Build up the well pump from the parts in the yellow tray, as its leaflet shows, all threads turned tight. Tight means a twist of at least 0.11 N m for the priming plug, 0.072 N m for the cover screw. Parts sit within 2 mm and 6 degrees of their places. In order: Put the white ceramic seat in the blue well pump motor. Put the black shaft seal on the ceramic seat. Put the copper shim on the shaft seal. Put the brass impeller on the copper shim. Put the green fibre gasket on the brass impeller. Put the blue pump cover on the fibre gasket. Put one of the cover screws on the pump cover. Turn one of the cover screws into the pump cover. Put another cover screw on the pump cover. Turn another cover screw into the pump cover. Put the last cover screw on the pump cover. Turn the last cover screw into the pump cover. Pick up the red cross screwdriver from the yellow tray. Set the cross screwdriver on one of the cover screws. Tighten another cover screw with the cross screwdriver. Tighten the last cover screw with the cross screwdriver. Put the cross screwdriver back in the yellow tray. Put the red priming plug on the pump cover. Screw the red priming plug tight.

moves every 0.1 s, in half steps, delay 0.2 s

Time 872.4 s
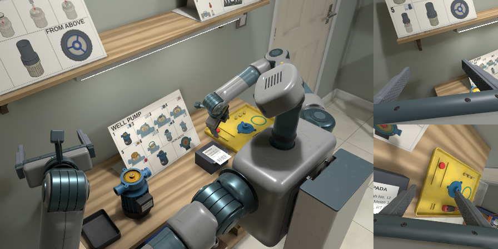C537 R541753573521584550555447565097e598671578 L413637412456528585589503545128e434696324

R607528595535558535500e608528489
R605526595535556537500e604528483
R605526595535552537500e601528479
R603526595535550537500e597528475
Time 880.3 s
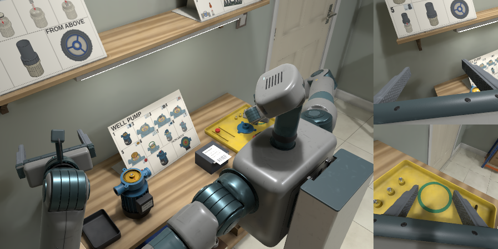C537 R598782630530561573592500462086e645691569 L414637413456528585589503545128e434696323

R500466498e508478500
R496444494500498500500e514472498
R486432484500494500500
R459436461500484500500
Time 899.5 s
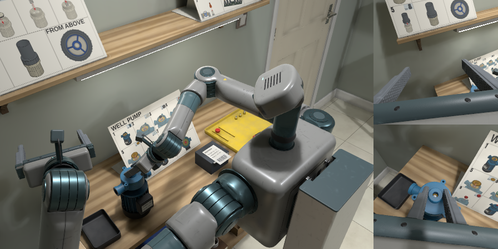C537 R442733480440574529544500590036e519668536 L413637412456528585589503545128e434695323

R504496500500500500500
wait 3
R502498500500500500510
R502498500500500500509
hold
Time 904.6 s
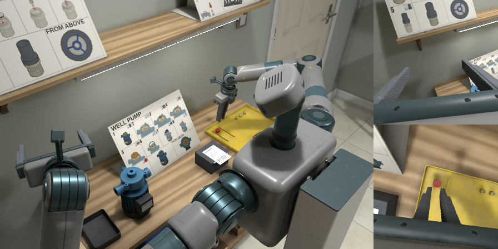C537 R541761601487599507567503575021e630677575 L414637413456528585589503545128e434696323

R589532601492508488500
R583534593494506488500
R571538580494504490500
R548540555498504492500
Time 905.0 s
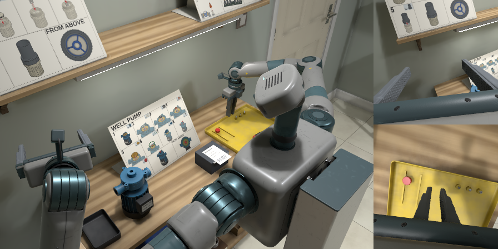C537 R556767619495600503570502572021e630678575 L414637413456528585589503545128e434696323

R529540531
R512530512
hold
R502504500
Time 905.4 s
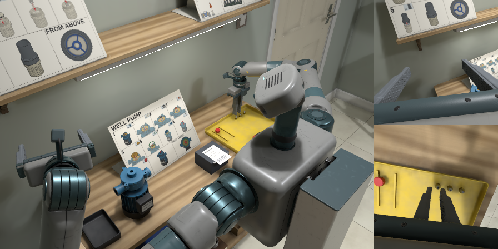C537 R565774630500600499571501570021e626682575 L414637413456528585589503545128e434696323

hold
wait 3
R500498498
hold
hold
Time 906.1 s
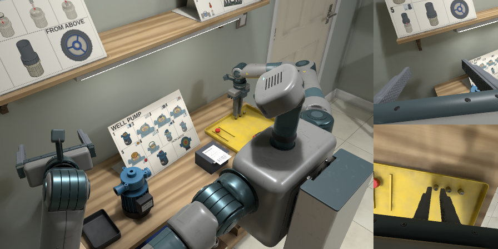C537 R566776630500600500572500570021e626683575 L414637413456528585589503545128e434696323

R498506500
R498514502
R498520502
R500520502
hold
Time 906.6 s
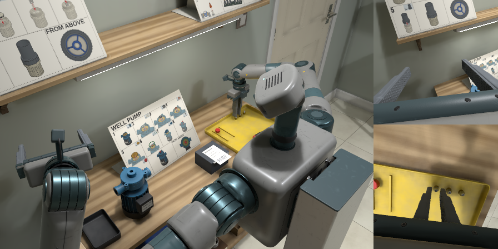C537 R565778631500600500572500570021e625683576 L414637413456528585589503545128e434696323

hold
R500500498500498502500
R500498498500498502480
hold
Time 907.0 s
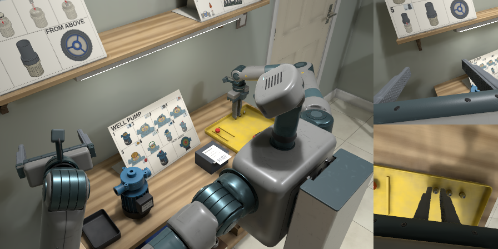C537 R565780631500600500572500570021e624685576 L414637413456528585589503545128e434696323

R502498500500500500500
hold
hold
hold
R502482498
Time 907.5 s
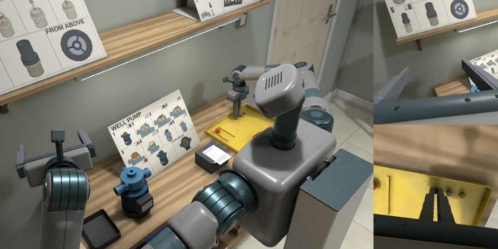C537 R565780631500600500571500570008e624685576 L414637413456528585589503545128e434696323

R500464498500498500500
R496444494500486500500
R487434482500470500500
R465436459500454500500
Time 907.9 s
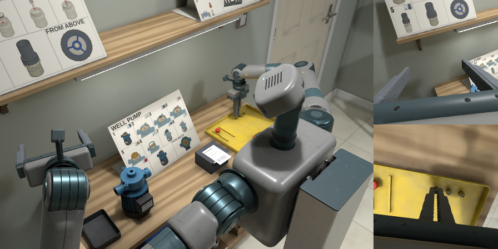C537 R565777631499600500570500571008e625684576 L414637413456528585589503545128e434696323

R440444432500444500500
R421454414500436500500e484472504
R415460405498432500500
R411464403498428500500
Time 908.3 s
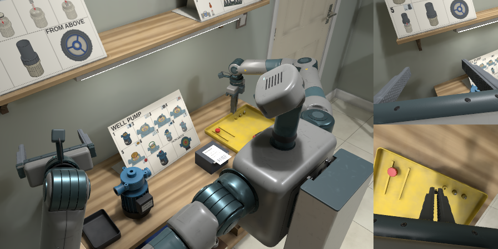C537 R558767623499600500549500587008e627679575 L414637413456528585589503545128e434696323

R413466401498426500500
R411466401500424500500
R413466401500422500500
R411464401498420500500
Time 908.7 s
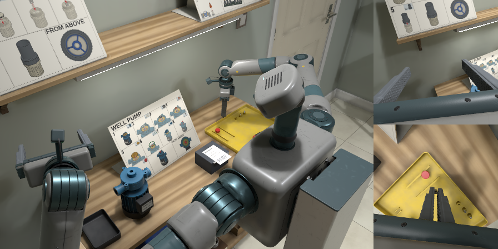C537 R543761607500600500509500600008e622676576 L413637413456528585589503545128e434696323

R413464403498418500500e432478506
R411466403498418500500
R411466401500416500500
R411466401500414500500
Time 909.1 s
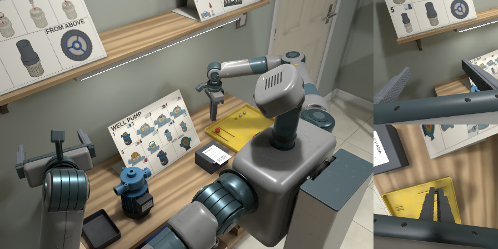C537 R528755590500600500462500592008e613673577 L413637413456528585589503545128e434696323

R413464401500412500500
R413466403498412500500
R413466401498412500500
R413466403498412500500e401478485
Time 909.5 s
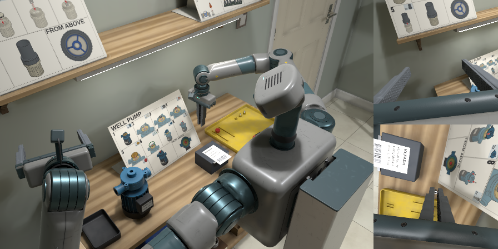C537 R513749573500600500421500562008e599670578 L413637412456528585589503545128e434696323

R413466403500412502500
R411464403500412502500
R413464403500412502500
R413466403500412500500
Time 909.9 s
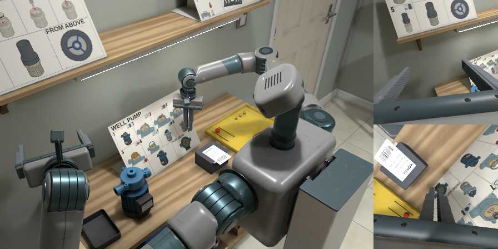C537 R497744556500600500401500514008e582667575 L413637412456528585589503545128e434696323

R413466403500414500500
R413466401500414500500
R413466403500416502500
R413466403500416502500
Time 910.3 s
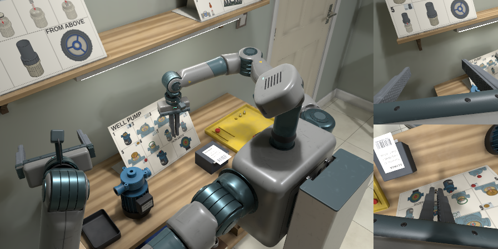C537 R482738540500600500407500463008e564664569 L413637412456528585589503545128e434696323

R413466403500418500500e396484435
R413464403500420500500
R413464401500422500500
R413466403500426502500
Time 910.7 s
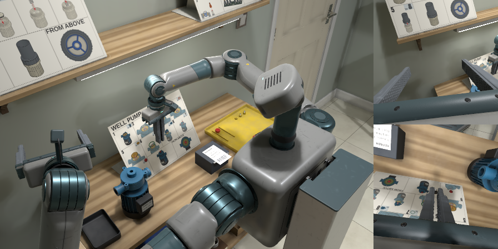C537 R467733523500600500436500423008e546662560 L413637412456528585589503545128e434695323

R413468403500428502500
R413474401500430502500
R413482401500432502500
R419494408500436502500
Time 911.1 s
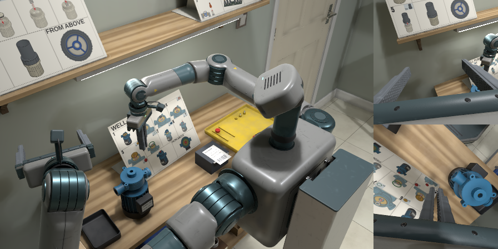C537 R451727506500600500475500403008e530660546 L413637412456528585589503545128e434695323

R429508420500444502500
R452524445500460502500
R475532469
R492526488
